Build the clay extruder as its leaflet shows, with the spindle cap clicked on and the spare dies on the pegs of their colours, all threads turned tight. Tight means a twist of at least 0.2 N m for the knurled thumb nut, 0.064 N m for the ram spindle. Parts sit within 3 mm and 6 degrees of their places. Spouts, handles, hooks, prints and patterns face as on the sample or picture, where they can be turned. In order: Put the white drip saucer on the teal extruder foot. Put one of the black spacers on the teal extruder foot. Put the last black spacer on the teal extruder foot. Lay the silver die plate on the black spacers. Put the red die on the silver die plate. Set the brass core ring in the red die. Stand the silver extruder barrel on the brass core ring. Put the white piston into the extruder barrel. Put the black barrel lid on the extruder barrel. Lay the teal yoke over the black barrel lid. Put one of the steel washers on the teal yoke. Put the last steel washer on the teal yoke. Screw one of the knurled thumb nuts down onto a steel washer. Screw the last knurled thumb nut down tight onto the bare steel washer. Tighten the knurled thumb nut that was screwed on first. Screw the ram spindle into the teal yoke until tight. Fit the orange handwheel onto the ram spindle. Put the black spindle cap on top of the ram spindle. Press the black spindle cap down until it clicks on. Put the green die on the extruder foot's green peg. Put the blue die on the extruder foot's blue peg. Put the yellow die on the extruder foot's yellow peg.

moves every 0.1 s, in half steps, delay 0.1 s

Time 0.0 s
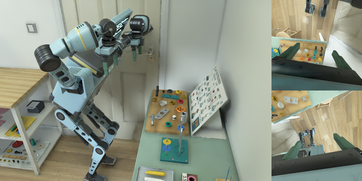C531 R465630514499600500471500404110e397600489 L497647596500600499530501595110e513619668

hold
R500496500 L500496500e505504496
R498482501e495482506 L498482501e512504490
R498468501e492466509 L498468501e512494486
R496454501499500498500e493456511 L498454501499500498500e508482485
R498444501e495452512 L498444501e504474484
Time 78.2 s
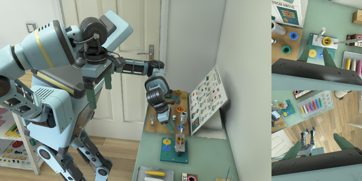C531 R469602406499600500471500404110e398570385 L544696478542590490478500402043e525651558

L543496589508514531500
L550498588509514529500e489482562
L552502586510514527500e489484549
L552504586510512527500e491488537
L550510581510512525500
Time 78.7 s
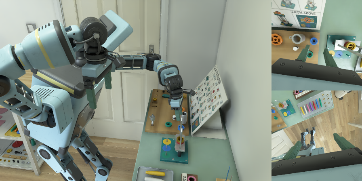C531 R469602406499600500471500404110e398569385 L557696502516599494466500406049e522647577

L544514573509512522500
L530514553507510517500
L516514533505506510500
L505508515
L502502505502500501500
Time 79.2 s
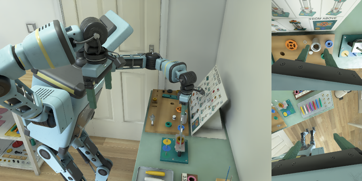C531 R469602406499600500471500404110e398570385 L565699516499600499459499409049e521647581

hold
hold
hold
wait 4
L498520499
L497538501
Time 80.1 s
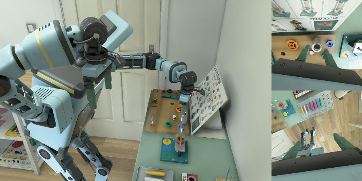C531 R469602406499600500471500404110e398570385 L565699517499600500459500409049e522647581

L497540501
L500526500
L500514500
hold
hold
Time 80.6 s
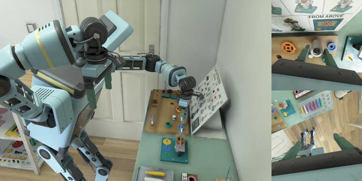C531 R469602406499600500471500404110e398570385 L565707517499600500459500409049e521650581

L500500500500500500460
L500500500500500500460
L500500500500500500460
L500500500500500500490
L500500500500500500490
L500500500500500500490
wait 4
L495484490500504500500
L485466476500510500500
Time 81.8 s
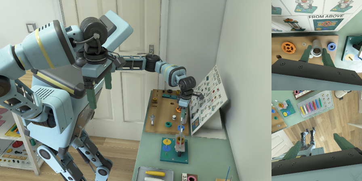C531 R469602406499600500471500404110e398570385 L565707517499600500459500409037e521650581

L470448458500520500500
L456436444500526500500
L447432439500530500500
L445432438500530500500
L446434436500530500500
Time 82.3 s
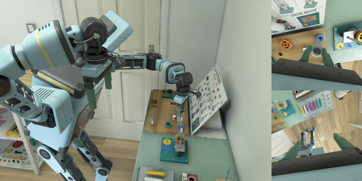C531 R469602406499600500471500404110e398570385 L557695507500600500445500416037e523645575

L446436432500530500500
L446438430500532500500
L449442427499532502500
L457452419499530502500e505462425
L469466413500528500500e500452422
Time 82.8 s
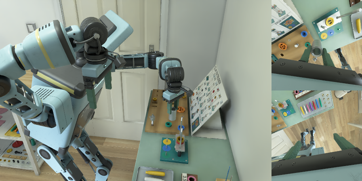C531 R469602406499600500471500404110e398570386 L541677488500600500421500438037e526638562

L496496416500528500500e497468425
L523526428500528500500
L547554446500528500500
L559564466498528499500
L551560482498522499500
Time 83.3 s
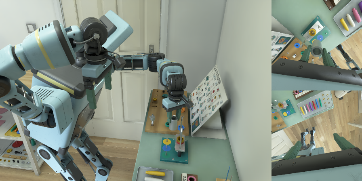C531 R469602406499600500471500404110e398570386 L542678467499600501408500461037e525633542

L539544491499516497500
L522524497
L508508501500502500500
hold
hold
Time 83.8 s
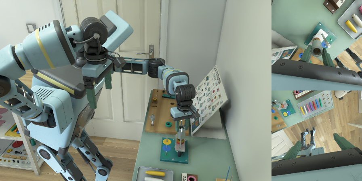C531 R469602406499600500471500404110e398570386 L551688464500600500404500473037e525638537

hold
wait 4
L498504499
L498508499
L500510500
L500508500
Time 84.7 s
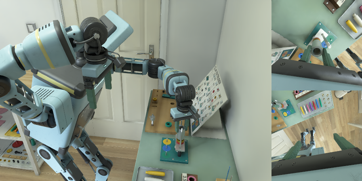C531 R469602406499600500471500404110e398570385 L551689464499600500404500473037e525638537

L500510500
L500512500
hold
hold
hold
L500504500500500500510
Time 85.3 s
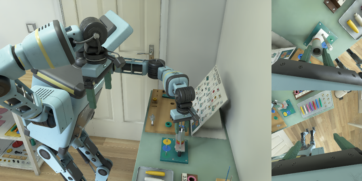C531 R469602406499600500471500404110e398570385 L551691465499600500404500473037e525639537

L500504500500500500508
hold
hold
hold
hold
L500480500
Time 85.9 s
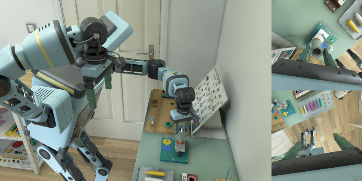C531 R469602406499600500471500404110e398570385 L551692465499600500404500473045e525640537

L500458500
L501436504
L499426510
L500426530500498500500
L501440551500496500500
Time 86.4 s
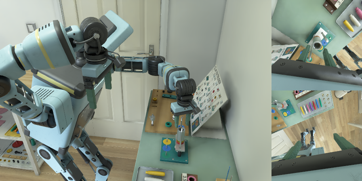C531 R469602406499600500471500404110e398570385 L551679466500600500404500473045e525634538

L503474575
L504510591500498500486
L503540592
L503552588501496503500
L502560584
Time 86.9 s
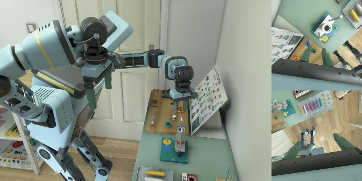C531 R469602406499600500471500404110e398570385 L551676485500600500404500470031e526633557

L503564582500496500500
L503566582
L502568577500496500500
L503570575
L503570575500498500500
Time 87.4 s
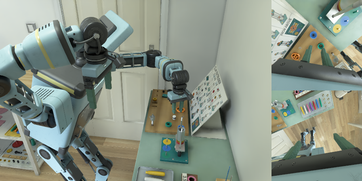C531 R469602406499600500471500404110e398570385 L552693507500600500406500467031e523642578

L502566571500498500500
L501560564500498500500e477514547
L500544547500498500500
L502524530500498500500
L500512513
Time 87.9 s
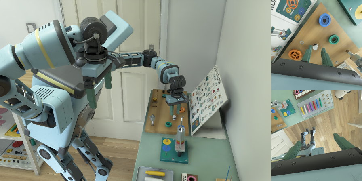C531 R469602406499600500471500404110e398570385 L553709524500600500406500465031e516647592

L501504504
hold
hold
hold
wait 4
L500514500
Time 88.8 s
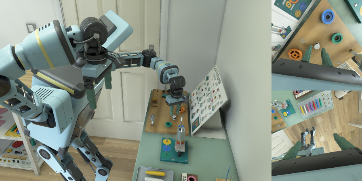C531 R469602406499600500471500404110e398570385 L553710526500600500406500465031e516648594

L500528500
L500530500
L501518498
L500508500
L500502500
